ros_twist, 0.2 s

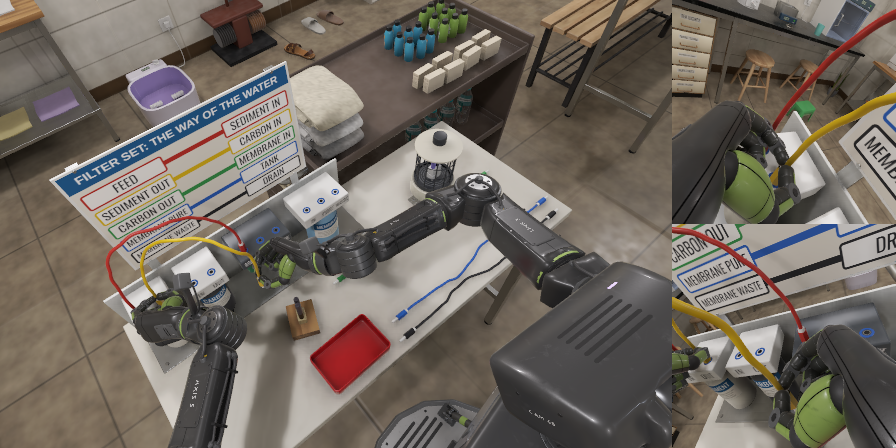R 560 72 201, 28 81 -52, 94 -33 0, 0, tips 17 34 107, 19 50 109, 7 45 62, -10 44 56, -22 42 51. L 687 238 196, 83 -26 -49, -29 -96 0, 0, tips 18 -35 106, 20 -49 107, 6 -45 63, -10 -44 56, -22 -42 51. Base. Camera 132 219 947, 43 -38 -82, -73 -68 -7

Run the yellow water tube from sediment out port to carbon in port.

right_twist: {linear: {x: -0.006, y: -0.003, z: 0.003}, angular: {x: 0.01, y: -0.01, z: 0.00}}
right_gripper: {position: 0.000}
right_thumb: {thumb_x: 0.000, thumb_y: 0.000, thumb_z: 0.000}
right_index: {index_x: 0.000, index_y: 0.000, index_z: 0.000}
right_middle: {middle_x: 0.000, middle_y: 0.000, middle_z: 0.000}
right_ring: {ring_x: 0.000, ring_y: 0.000, ring_z: 0.000}
right_little: {little_x: 0.000, little_y: 0.000, little_z: 0.000}
left_twist: {linear: {x: -0.003, y: -0.005, z: -0.017}, angular: {x: 0.00, y: 0.00, z: 0.00}}
left_gripper: {position: 0.000}
left_thumb: {thumb_x: 0.000, thumb_y: -0.009, thumb_z: -0.011}
left_index: {index_x: 0.006, index_y: 0.010, index_z: -0.010}
left_middle: {middle_x: 0.000, middle_y: 0.000, middle_z: 0.000}
left_ring: {ring_x: 0.000, ring_y: 0.000, ring_z: 0.000}
left_little: {little_x: 0.000, little_y: 0.000, little_z: 0.000}
cmd_vel: {linear: {x: 0.000, y: 0.000}, angular: {z: 0.00}}
